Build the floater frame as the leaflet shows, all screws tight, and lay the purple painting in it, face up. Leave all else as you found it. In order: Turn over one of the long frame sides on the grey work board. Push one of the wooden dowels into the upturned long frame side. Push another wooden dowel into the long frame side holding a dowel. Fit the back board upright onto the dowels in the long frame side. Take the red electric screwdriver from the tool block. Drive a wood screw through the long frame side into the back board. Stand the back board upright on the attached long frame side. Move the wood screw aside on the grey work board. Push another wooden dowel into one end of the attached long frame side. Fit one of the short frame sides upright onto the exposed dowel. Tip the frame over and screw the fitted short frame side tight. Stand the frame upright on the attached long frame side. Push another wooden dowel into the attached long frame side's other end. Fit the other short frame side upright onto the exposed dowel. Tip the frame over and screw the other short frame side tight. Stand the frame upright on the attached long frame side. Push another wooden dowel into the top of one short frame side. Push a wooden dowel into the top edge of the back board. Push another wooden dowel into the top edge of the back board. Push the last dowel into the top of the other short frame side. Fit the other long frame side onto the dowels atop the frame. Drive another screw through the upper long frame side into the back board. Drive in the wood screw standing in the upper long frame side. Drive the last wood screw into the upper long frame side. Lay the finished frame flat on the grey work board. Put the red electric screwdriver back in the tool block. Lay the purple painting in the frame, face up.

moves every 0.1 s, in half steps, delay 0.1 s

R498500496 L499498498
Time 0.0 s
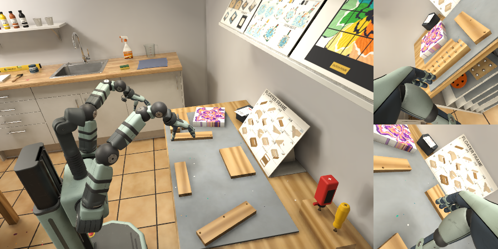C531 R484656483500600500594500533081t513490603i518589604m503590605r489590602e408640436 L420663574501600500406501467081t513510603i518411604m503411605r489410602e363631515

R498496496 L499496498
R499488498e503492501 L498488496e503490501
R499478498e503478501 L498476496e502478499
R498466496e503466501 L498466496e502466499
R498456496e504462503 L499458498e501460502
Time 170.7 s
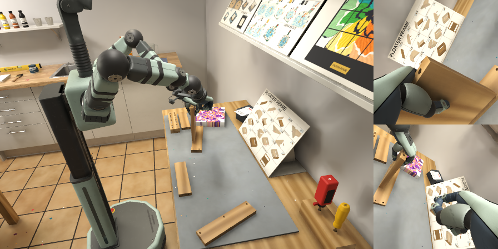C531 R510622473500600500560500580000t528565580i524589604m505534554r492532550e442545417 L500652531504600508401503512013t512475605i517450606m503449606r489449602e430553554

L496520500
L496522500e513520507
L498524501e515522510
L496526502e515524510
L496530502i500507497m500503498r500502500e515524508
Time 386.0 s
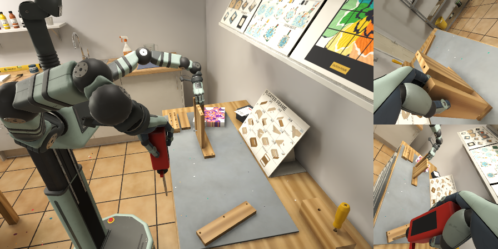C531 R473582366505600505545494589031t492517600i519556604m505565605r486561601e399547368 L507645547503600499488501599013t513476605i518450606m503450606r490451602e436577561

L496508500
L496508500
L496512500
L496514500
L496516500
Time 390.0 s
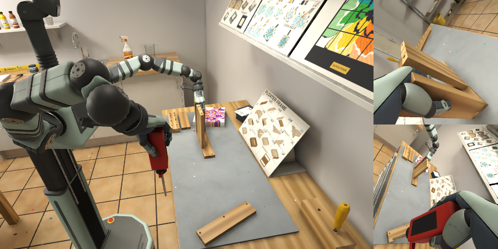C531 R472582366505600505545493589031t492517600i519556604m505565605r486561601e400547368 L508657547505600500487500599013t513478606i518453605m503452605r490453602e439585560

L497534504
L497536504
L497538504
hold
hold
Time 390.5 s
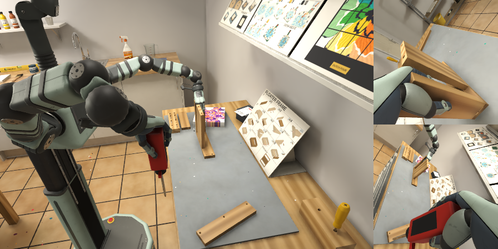C531 R472582366505600505545493589031t492517600i519556604m505565605r486561601e400547368 L508658547505600500487500599013t513479606i518453605m503453604r490453602e439586559

hold
L497534506t500486496i500505498m500501499
L497532506t500496500i500501500m500500499
L496530505t500501500i500499500m500499500r500499500
L494526506
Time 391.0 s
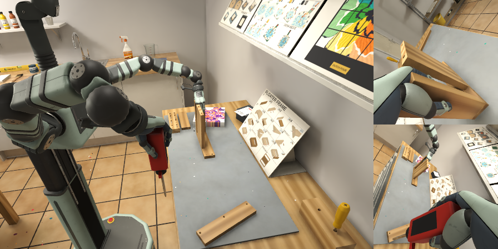C531 R472582366505600505545493589031t492517600i519556604m505565605r486561601e400548369 L508658546505600500488500599015t513480606i518453605m503452604r490453602e439586559

L495524507i500499500m500498501r500498500
Lt500500499i500498500r500498500
Lt500502499i500496500m500496500r500496500
L495522507t500504499i500491500m500492500r500491500
Lt500505499i500488500m500489500r500488501
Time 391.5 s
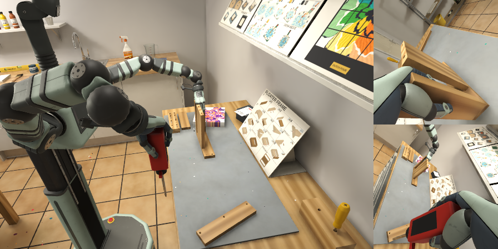C531 R472582366505600505545493589031t492517600i519556604m505565605r486561601e400547368 L508658546505600500488501599021t513483605i518450605m503449605r490450602e439586560

Lt500506499i500488500m500489501r500488501
hold
L495508507t499503499
L495490507t499501500m500498500
L497466506t499499500r499499500
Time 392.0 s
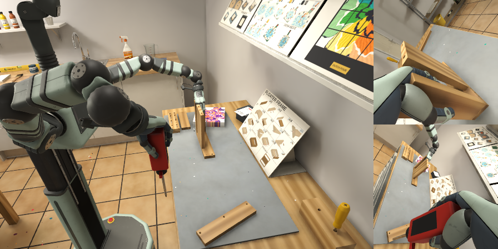C531 R472582366505600505545493589031t492517600i519556604m505565605r486561601e400547368 L508657546504600500488500599040t513490604i518436605m503437605r490436602e439585560

L496442505
L494428501t500496501
L492424498
L494422497t501497500
L496420497
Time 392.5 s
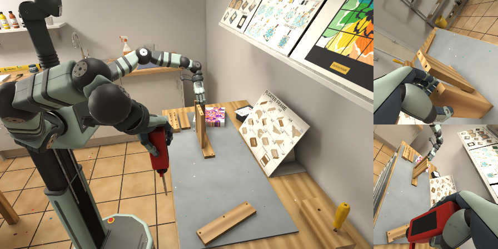C531 R472582366505600505545494589031t492517600i519556604m505565605r486561601e399547368 L508642547504600500487501599038t512487605i518436605m503436605r489436603e436576560

L498426501t500499500
L498440501
R496498502 L496462502
L496484500
L496496500
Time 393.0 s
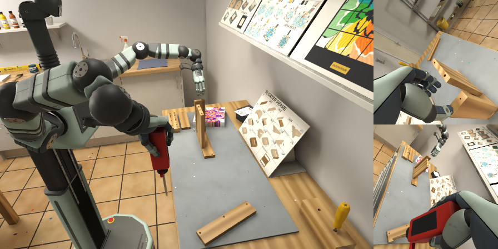C531 R473582366505600505545494589031t492517600i519556604m505565605r486561601e399547368 L508627547504600500487501599036t513485605i518436605m503436605r489436603e434569559

hold
hold
B502502505
B505506518
B509511534
B513516548
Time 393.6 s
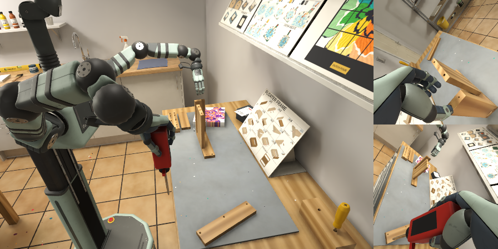C531 R475582368505600505543493590031t492517600i519556604m505565605r486561601e402547370 L507626550504600500486500599036t513485605i518436605m503436605r489436603e433569561

B516520560
B518523568
B519525573
B519525573
B518524570
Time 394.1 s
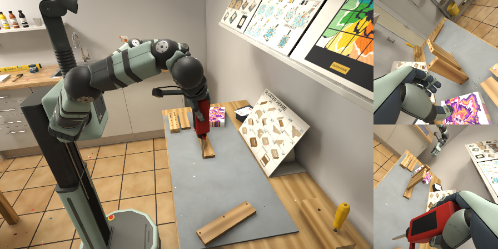C531 R504582408504600506523494597031t492517600i519556604m505565605r486561601e431547393 L495628592504600501465501593036t513485605i518436605m503436605r489436603e420569586

B516521562
B513517550
B510512536
B506506520
hold
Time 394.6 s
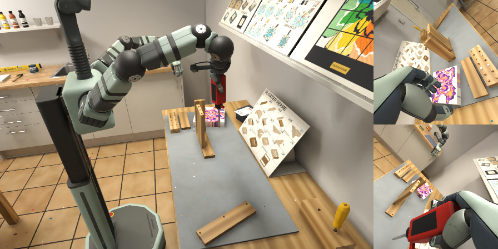C531 R520582450503600506502494600031t492517600i519556604m505565605r486561601e453547419 L475628629504600501446501584036t513485605i518436605m503436605r489436603e402569606

hold
hold
hold
hold
hold
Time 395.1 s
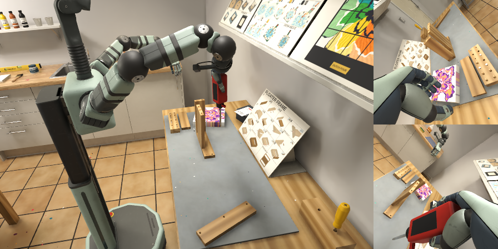C531 R521582450503600507501493600031t492517600i519556604m505565605r486561601e454547420 L473627628504600502445501584036t513485605i518436605m503436605r489436603e402569607

hold
hold
hold
hold
R486510524
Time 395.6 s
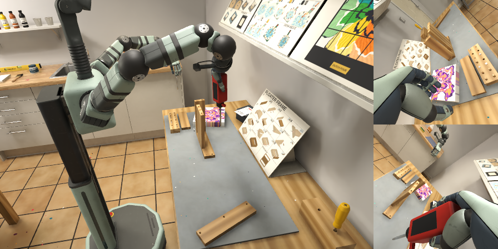C531 R521582451503600506501494600031t492517600i519556604m505565605r486561601e454547421 L473627629504600502445501584036t513485605i518436605m503436605r489436603e402569607

R473526551500498500500
R460538574500496500500
R454542584500496500500
R452544587500496500500
R451544590
